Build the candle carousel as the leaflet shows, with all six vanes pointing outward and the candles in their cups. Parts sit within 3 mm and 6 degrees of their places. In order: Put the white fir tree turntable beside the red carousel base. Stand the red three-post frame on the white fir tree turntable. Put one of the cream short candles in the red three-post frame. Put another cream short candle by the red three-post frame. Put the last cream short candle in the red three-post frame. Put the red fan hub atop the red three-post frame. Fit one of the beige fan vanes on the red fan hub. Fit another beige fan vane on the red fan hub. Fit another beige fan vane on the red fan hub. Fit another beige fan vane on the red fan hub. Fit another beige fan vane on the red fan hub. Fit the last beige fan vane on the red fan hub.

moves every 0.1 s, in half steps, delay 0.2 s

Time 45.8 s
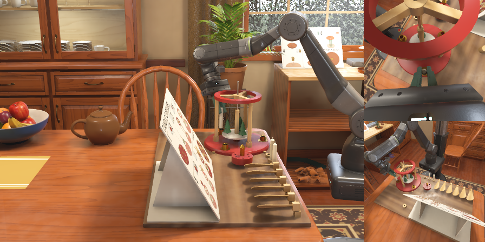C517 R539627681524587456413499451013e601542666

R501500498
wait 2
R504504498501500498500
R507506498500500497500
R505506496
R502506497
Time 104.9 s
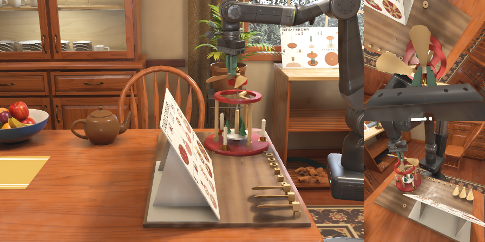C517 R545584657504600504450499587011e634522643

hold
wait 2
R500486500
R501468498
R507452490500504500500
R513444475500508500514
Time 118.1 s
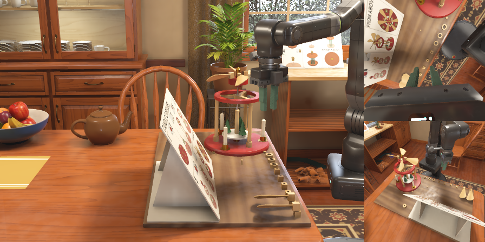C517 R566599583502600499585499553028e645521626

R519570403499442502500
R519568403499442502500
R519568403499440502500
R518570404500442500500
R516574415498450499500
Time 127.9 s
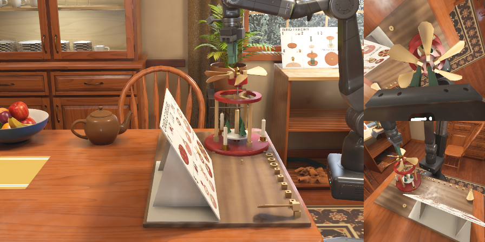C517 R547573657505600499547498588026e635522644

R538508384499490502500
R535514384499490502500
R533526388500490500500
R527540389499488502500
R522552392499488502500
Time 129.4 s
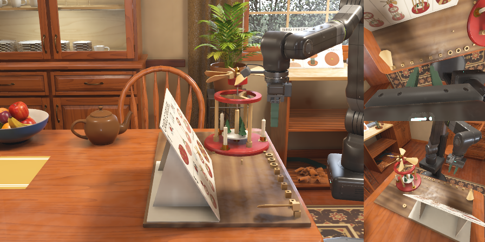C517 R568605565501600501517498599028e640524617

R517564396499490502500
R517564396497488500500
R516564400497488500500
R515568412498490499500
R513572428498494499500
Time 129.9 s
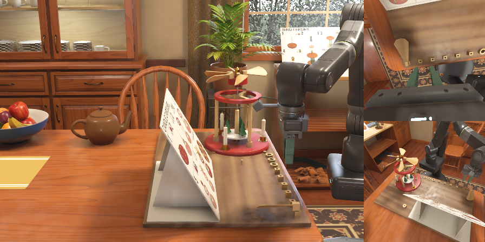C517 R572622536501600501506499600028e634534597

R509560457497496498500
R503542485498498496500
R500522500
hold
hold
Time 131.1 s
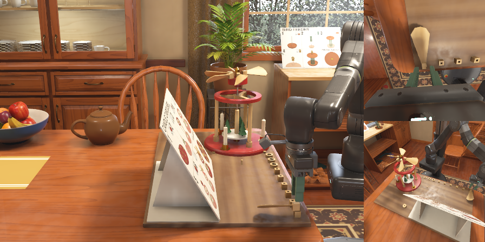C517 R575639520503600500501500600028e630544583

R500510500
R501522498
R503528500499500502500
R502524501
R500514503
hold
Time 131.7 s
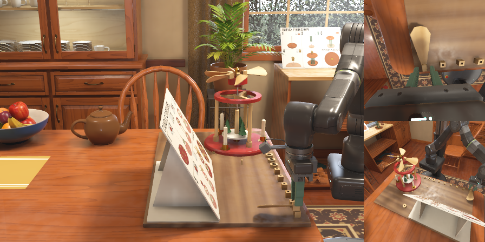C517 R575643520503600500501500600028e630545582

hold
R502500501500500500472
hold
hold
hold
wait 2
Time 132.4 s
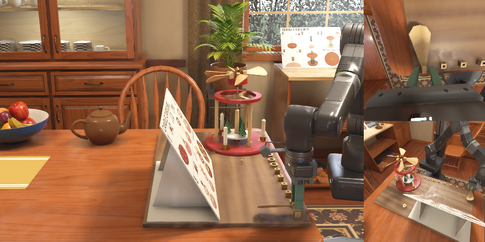C517 R575645520502600500501500600028e629545582

hold
hold
R500488500
R499472504500498500500
R497458515500492500500
R494450532500482500500
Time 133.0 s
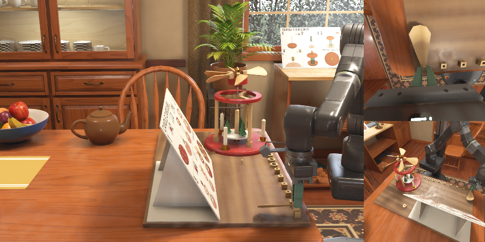C517 R575644520503600500501500600011e630545582

R489442562502466501500
R487436585502452501500
R485432595500446500500
R483432597500446500500
R483432597502446501500
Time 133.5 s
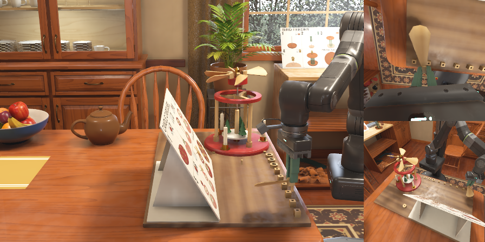C517 R572627535502600500470500596011e633534597

R483432597500444503500
R485432598500444503500
R486430597502444501500
R485430595502444501500
R483432597500444500500
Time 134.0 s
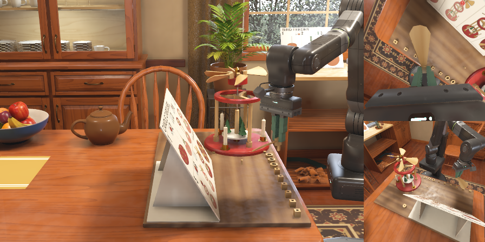C517 R568608562500600501426500567011e640524617

R485432598500444500500
R485432595502446501500
R485432595500446503500
R483432597499444502500
R483432597500444500500
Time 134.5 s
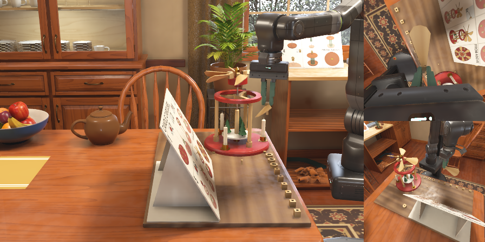C517 R564589588499600500402499520011e647520630

R485432595500444500500
R487438599500444500500
R486448607500444500500
R487466612500442500500
R489482616500442500500
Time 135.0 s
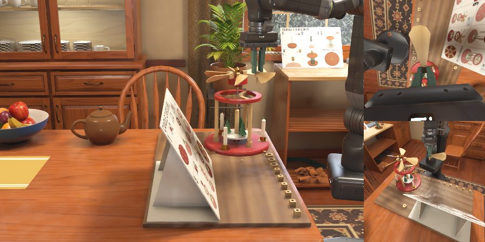C517 R560572612499600498404499472011e650519637

R491494617499444502500
R491502617500446500500
R493512611500448500500
R493522594500456500500
R496530556502474501500
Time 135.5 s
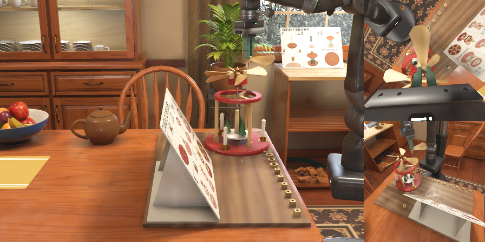C517 R557566644501600497432498427011e649519642

R499534522502490501500
R500524503
hold
hold
hold
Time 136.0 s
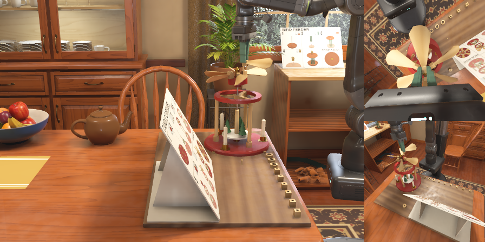C517 R556573658501600497450498414011e647519644

hold
hold
R503502500
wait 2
R501502498
hold
R503504500
R504520501
R504534501502498501500
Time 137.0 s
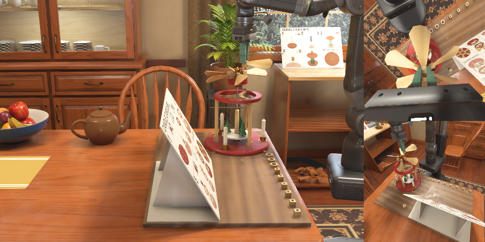C517 R556573657501600497450498414011e647519644

R503532500
R503520500
R502514501
R503512500502502501500
R504514498504502505500
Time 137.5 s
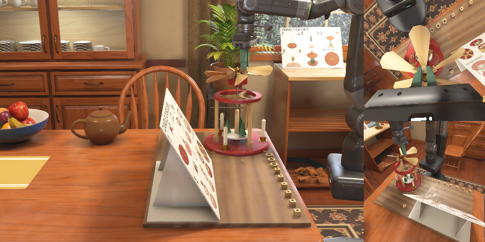C517 R556579657501600498451498413011e647519644

R504514498504500508500
R506512499504500508500
R506512499505500506500
R504512498504500505500
R501508498
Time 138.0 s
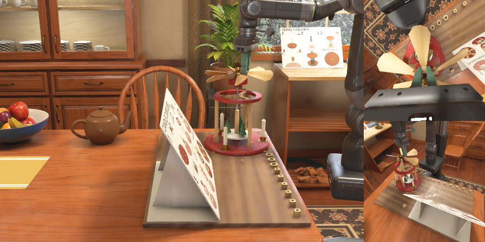C517 R557583657495600501450499413011e652518644

R503506500
hold
hold
hold
R500502500500500500510
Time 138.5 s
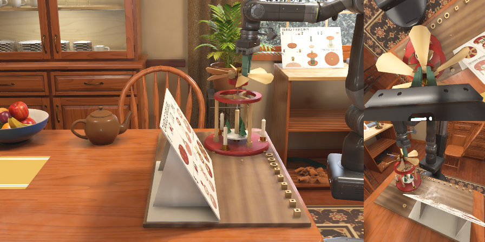C517 R557584657494600502450499413011e652518644

R500502500500500500503
hold
hold
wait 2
R502500501
hold
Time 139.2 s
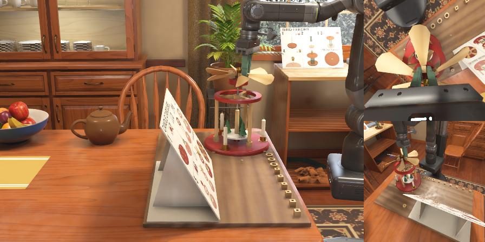C517 R557584657494600502450499413014e652518644

hold
hold
R503486500
R503468500
R504446498
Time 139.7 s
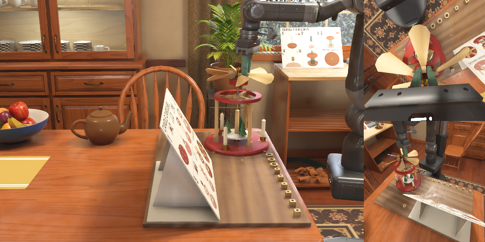C517 R557583657494600502450499413014e653518644

R504428498500500500540
R510418497500500500540
R514418495500500500540
R512434497500500500540
R510458497500500500540
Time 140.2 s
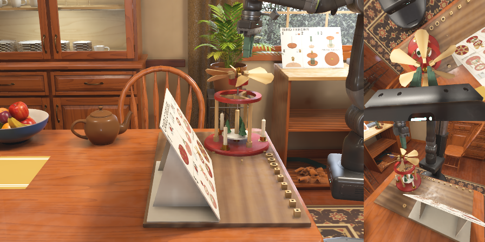C517 R559563656493600502450499413019e654518644

R504480498500500500519
hold
hold
hold
hold
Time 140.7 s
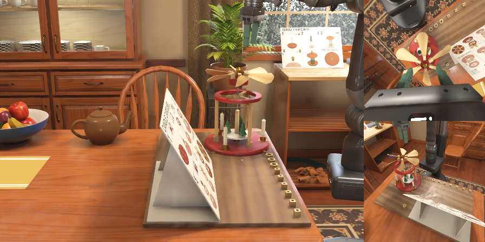C517 R560556655493600502450499413060e654518644

hold
hold
hold
hold
hold
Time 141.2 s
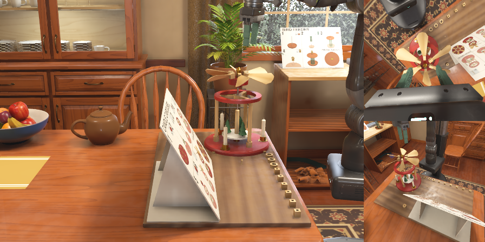C517 R560556655493600502450499413060e654518644

hold
hold
hold
hold
hold
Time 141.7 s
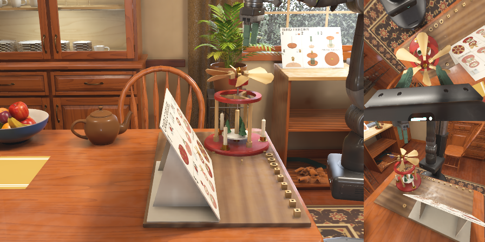C517 R560556655493600502450499413060e654518644

done
